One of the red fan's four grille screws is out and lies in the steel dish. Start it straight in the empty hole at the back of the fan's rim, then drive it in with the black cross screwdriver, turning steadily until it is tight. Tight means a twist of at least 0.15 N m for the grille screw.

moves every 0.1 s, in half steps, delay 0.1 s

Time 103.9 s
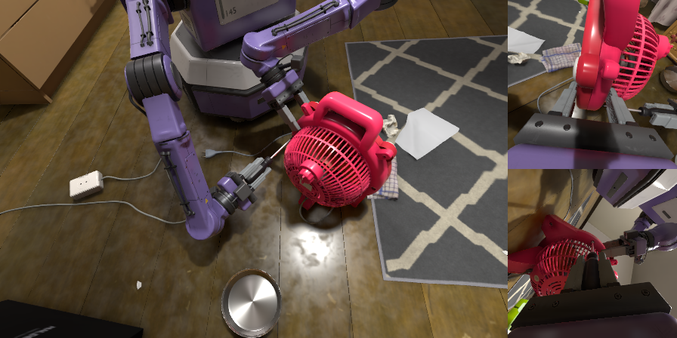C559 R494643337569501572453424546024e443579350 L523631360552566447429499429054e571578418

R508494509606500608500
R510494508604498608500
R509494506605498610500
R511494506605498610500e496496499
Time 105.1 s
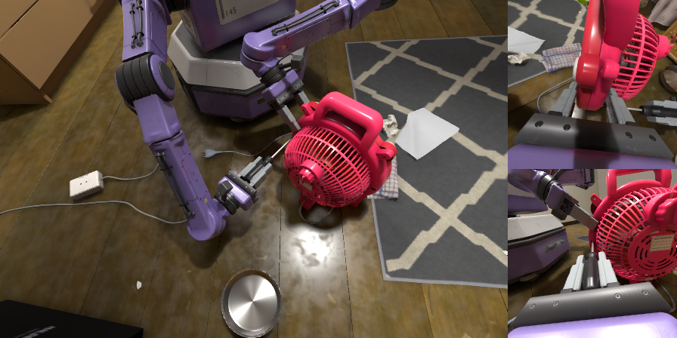C559 R495641336568500573572513432024e439579349 L523631360552566447429499429054e571578418

R511504506604500608500e502504502
R511506506604500608500e504506501
R511506506607498610500e505508503
R509506504602498605500
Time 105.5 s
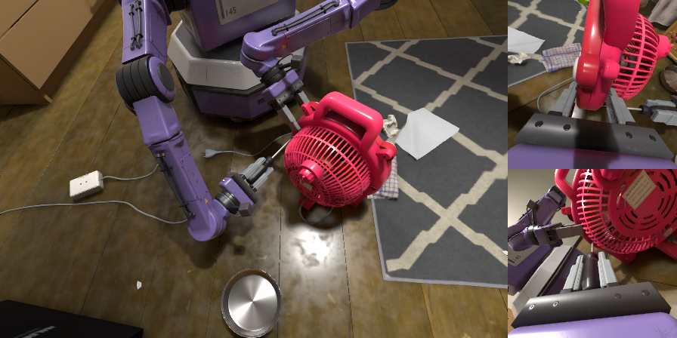C559 R496642336569500573550572452024e439580349 L523631360552566447429499429054e571578418

R499504496576498579500
R490502490541500543500
R488500488492500491500
R490496492449500447500
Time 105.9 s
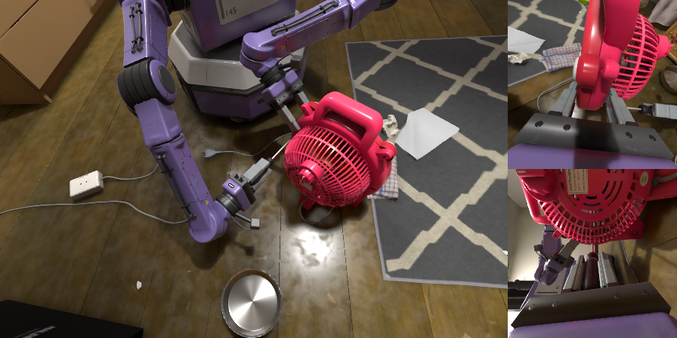C559 R496643335568500573511599490024e438582349 L522631360553566447430499429054e570578418

R495494497421500415500
R496494501405500400500e506492499 L500500500
R496496501402500395500
R496496503398500393500
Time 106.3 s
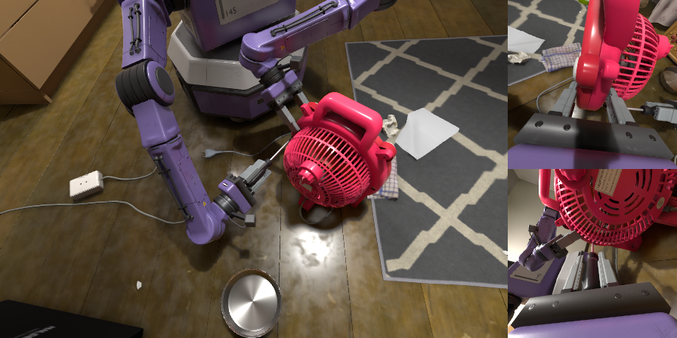C559 R494642334568500573541583462024e437582349 L522631360553567447430499429054e570578418

R497496505398500393500
R497498505398500391500e504488501
R497498505398500391500
R497500505398500391500
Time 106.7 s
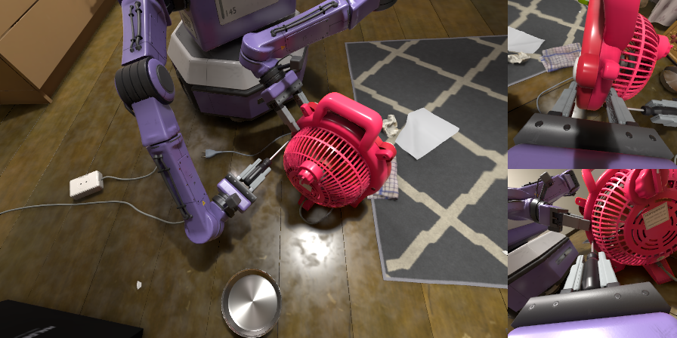C559 R494641335568500573571521433024e438580349 L522631360553567447430499429054e570578418

R495500505398500391500e508492500
R496502503398500391500
R496504503398500393500
R496504503398500393500
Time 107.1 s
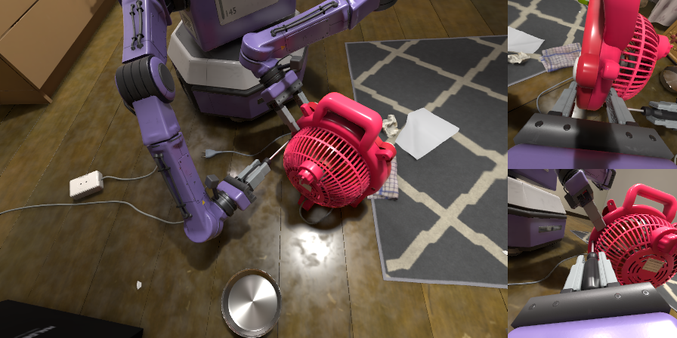C559 R493642336568500573562447442024e439579349 L522631360553567447430499429054e570578418

R498504502398500393500e513498502
R498504502398500391500
R500506502398500391500
R500506502398500391500
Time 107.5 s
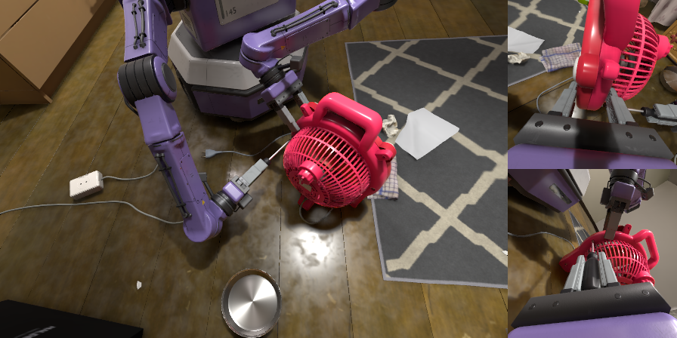C559 R493642336568501573518403484024e440579349 L522631360553567447430499429054e570578418

R502506500398502393500e508506500
R502504498398502393500
R504504497398500393500e515506503
R504504497398500391500
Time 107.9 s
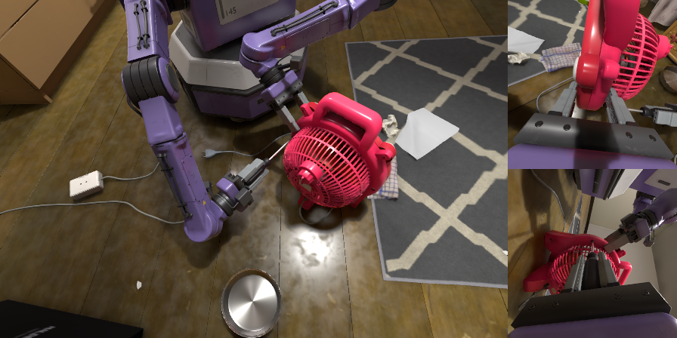C559 R493643336569500572457419541024e441580350 L522631360552567447430499429054e570578418

R504504497398500391500
R504502497398502391500e513506504
R504502497398502393500
R505500495398502393500
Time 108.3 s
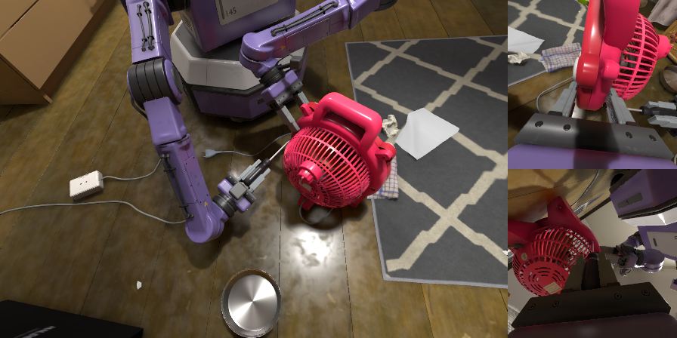C559 R494644335569500573430474566024e443582350 L522631360552567447429499429054e570578418

R505498495398500393500
R503496495398500391500e515504505
R504496497398500391500
R504496499403500396500
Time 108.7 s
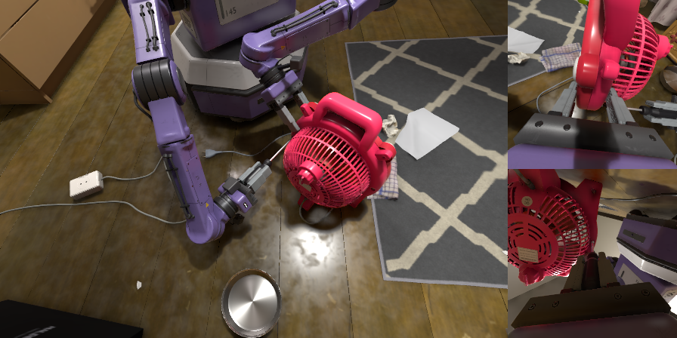C559 R494644335569500573440557557024e445583351 L522631360552567447429499429054e570578418

R506496501426502423500
R507496505
R510498510
R513498516493500493500
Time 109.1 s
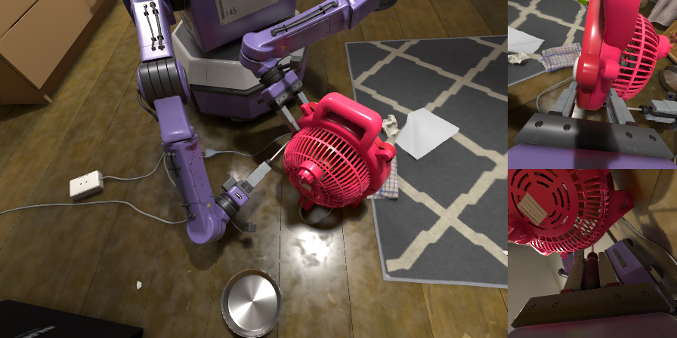C559 R495643335569500572470591529024e447582351 L522631360552567447429499429054e570578418

R512500512
R510500510
hold
hold
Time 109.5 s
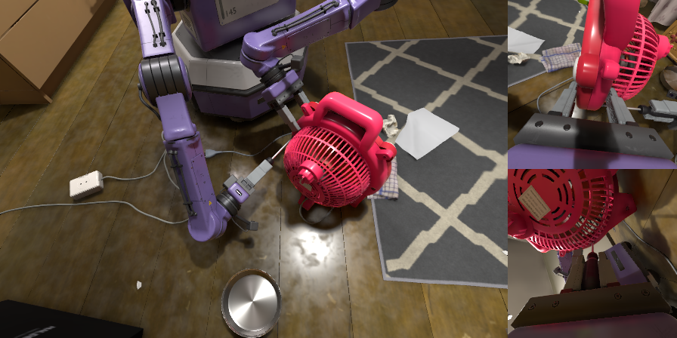C559 R496643336569500572472592527024e448581351 L523631360552567447429499429054e571578418

hold
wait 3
R508502509530498531500
R506504509561498562500e502500502
R506504511586498589500
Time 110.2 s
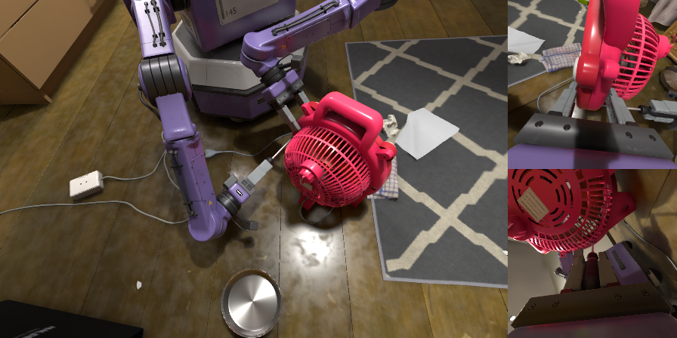C559 R496643336569500572467589531024e448581351 L523631360552567447429499429054e571578418

R504504511599498603500
R504502511602498609500
R504502511605498610500
R504500511605498610500e496490499
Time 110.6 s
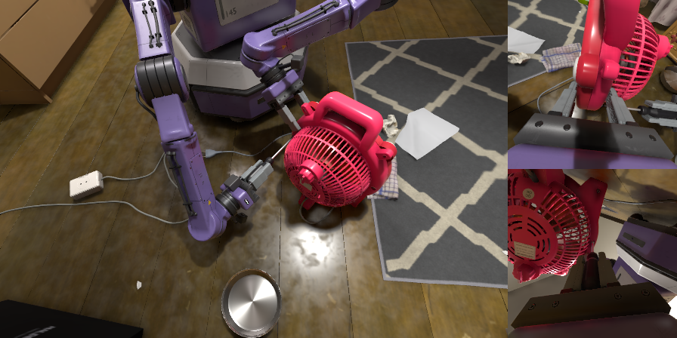C559 R495644336569500572433539564024e446581351 L523631360552567447429499429054e571578418

R504500511605500610500e500490498
R504498511605500610500
R504498511605500610500
R504498511607500610500
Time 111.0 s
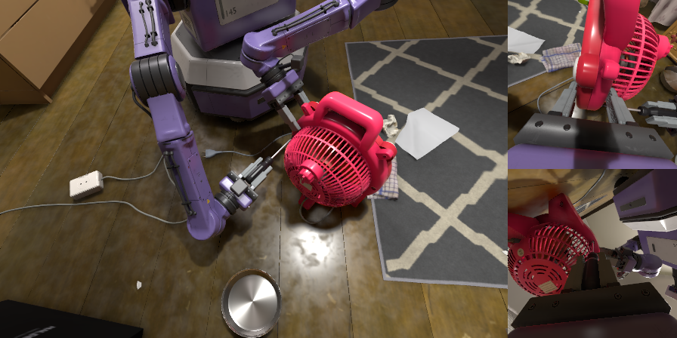C559 R495643337569501572436454562024e444579350 L523631360552567447429499429054e571578419

R504496511606500608500e493492497
R506496511606500608500e498492498
R506494509604498608500e500490500
R508494509605498610500
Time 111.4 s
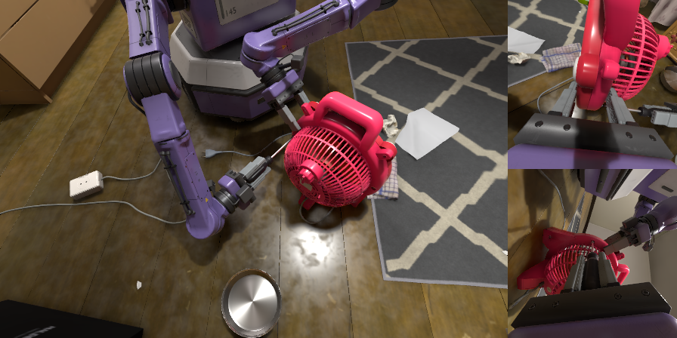C559 R494643338569501572471409529024e443578350 L523631360552567447429499429054e571578419

R509494506605498610500
R509494506607498610500
R509496506607498610500e494500499
R509496506607500610500e500496500
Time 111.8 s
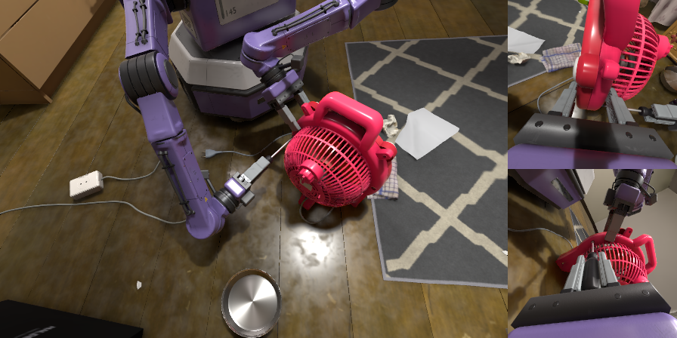C559 R495642337569501573532410471024e441578349 L523631360552567447429499429054e571578419

R511496506605500610500
R511496504605498610500
R513498504605498610500
R513500504606500608500e502508500
